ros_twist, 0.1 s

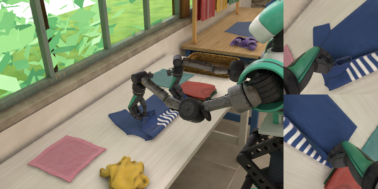R 553 -121 35, -59 -1 -81, 81 0 -59, 0, tips 16 45 122, 20 57 126, 4 54 124, -12 49 122, -28 51 110. L 618 169 58, -48 -1 -88, -88 1 48, 0, tips 17 -47 121, 21 -60 126, 4 -55 124, -12 -52 122, -28 -54 109. Base. Camera -169 1319 880, 51 -74 -45, -84 -54 -7

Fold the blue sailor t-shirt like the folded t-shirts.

right_twist: {linear: {x: 0.016, y: -0.003, z: -0.023}, angular: {x: 0.02, y: 0.27, z: 0.01}}
right_gripper: {position: 0.000}
right_thumb: {thumb_x: 0.000, thumb_y: 0.000, thumb_z: 0.000}
right_index: {index_x: 0.000, index_y: 0.000, index_z: 0.000}
right_middle: {middle_x: 0.000, middle_y: 0.000, middle_z: 0.000}
right_ring: {ring_x: 0.000, ring_y: 0.000, ring_z: 0.000}
right_little: {little_x: 0.000, little_y: 0.000, little_z: 0.000}
left_twist: {linear: {x: 0.049, y: 0.000, z: -0.070}, angular: {x: -0.01, y: 0.20, z: 0.04}}
left_gripper: {position: 0.000}
left_thumb: {thumb_x: 0.000, thumb_y: 0.000, thumb_z: 0.000}
left_index: {index_x: 0.000, index_y: 0.000, index_z: 0.000}
left_middle: {middle_x: 0.000, middle_y: 0.000, middle_z: 0.000}
left_ring: {ring_x: 0.000, ring_y: 0.000, ring_z: 0.000}
left_little: {little_x: 0.000, little_y: 0.000, little_z: 0.000}
cmd_vel: {linear: {x: 0.000, y: 0.000}, angular: {z: 0.00}}
